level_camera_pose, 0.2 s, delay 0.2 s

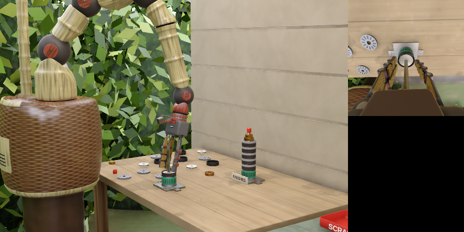R -22 493 1940, -21 97 -13, 54 0 -84, 56. Base. Camera 581, 0 15 99, 100 1 0
R494623735479597487554500416056 B500500500

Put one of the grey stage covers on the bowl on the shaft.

R494616735479597487555500416056
